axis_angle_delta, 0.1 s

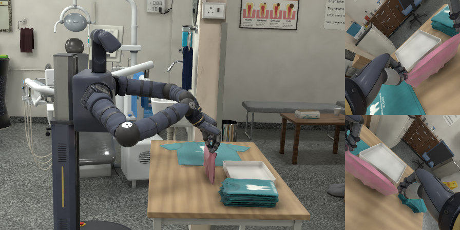R 577 -276 162, 5 1 -100, 99 13 5, 0, tips 15 45 124, 22 52 126, 6 46 124, -13 47 122, -27 49 109. L 582 -74 150, 5 -1 -100, -99 12 -5, 0, tips 16 -41 125, 22 -54 127, 6 -49 126, -12 -47 121, -28 -49 109. Base. Camera 378 -2135 705, 1 98 -21, 100 -1 3

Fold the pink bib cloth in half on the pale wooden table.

right position: -1.1 0.0 -1.2; rotation: 0.05 -1.00 -0.03 1.6; thumb: 0.5 3.4 -2.0; index: -0.3 -2.1 -1.0; middle: -0.2 -0.8 -0.5; ring: 0.0 0.1 0.0; little: 0.0 0.0 0.0
left position: -0.8 0.0 -1.2; rotation: 0.02 -1.00 -0.02 1.5; thumb: 0.4 -3.7 -2.0; index: -0.3 2.4 -1.1; middle: 0.0 1.1 -0.7; ring: 0.0 0.0 0.0; little: 0.0 0.0 0.0
